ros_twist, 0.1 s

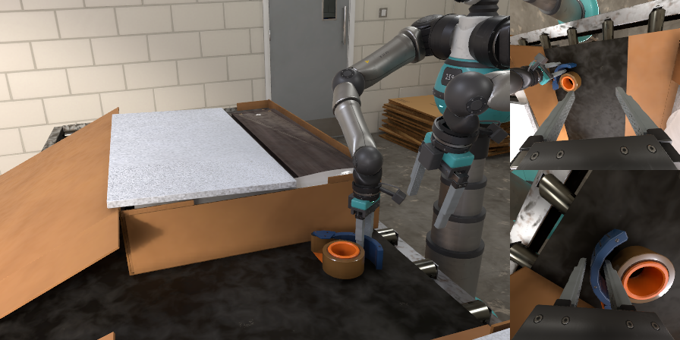R 347 71 53, 0 0 -100, 83 56 0, 34. L 370 322 283, 0 -30 -95, 0 95 -30, 80. Camera 866 943 647, -25 -90 -36, -96 28 -4

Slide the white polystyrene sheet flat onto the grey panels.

right_twist: {linear: {x: 0.005, y: -0.008, z: 0.120}, angular: {x: 0.00, y: 0.00, z: 0.00}}
right_gripper: {position: 0.034}
left_twist: {linear: {x: 0.000, y: 0.000, z: 0.000}, angular: {x: 0.00, y: 0.00, z: 0.00}}
left_gripper: {position: 0.080}
